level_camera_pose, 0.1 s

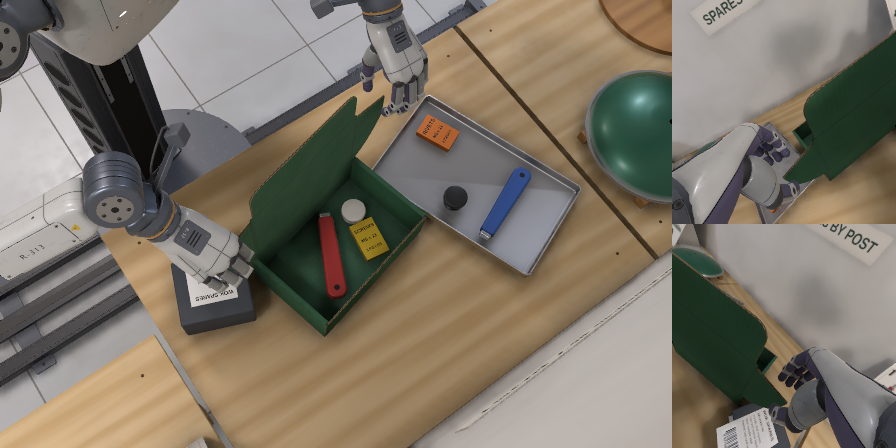R -111 1008 329, 10 98 14, 86 -1 -51, 34, tips 15 22 124, 21 71 125, 4 71 125, -12 72 122, -28 73 109. L 118 1009 589, -13 98 -11, -63 1 78, 36, tips 15 -21 124, 21 -72 126, 4 -73 125, -12 -73 122, -27 -77 110. Base. Camera 1238, 5 94 35, 100 -5 0
R472752332510598514586499449034t500500500i500500500m500500500r500500500l500500500 L530752397487598489437501578036t500500500i500500500m500500500r500500500l500500500 B500500500

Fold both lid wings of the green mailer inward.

R472756332510598514586499449026t500503500i500496500m500495500r500494500l500495500 L529756397487598488437501578028t500496500i500506500m500505500r500505500l500504500
